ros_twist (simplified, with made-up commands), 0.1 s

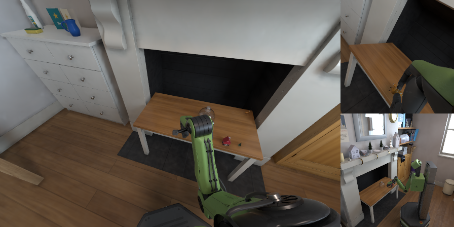R 473 -174 162, 6 4 -100, 99 -15 6, 2, tips 18 34 106, 18 57 108, 6 45 65, -10 42 57. Base. Head -14 45. Camera 129 -20 665, 69 -17 -70, -25 -97 0

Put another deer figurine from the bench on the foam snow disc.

twist: {linear: {x: 0.000, y: 0.000, z: 0.103}, angular: {x: 0.00, y: 0.00, z: 0.00}}
gripper: {position: 0.000}
thumb: {thumb_x: 0.000, thumb_y: 0.000, thumb_z: 0.000}
index: {index_x: 0.000, index_y: 0.000, index_z: 0.000}
middle: {middle_x: 0.000, middle_y: 0.000, middle_z: 0.000}
ring: {ring_x: 0.000, ring_y: 0.000, ring_z: 0.000}
cmd_vel: {linear: {x: 0.000, y: 0.000}, angular: {z: 0.00}}
head: {pan: 0.00, tilt: 0.00}
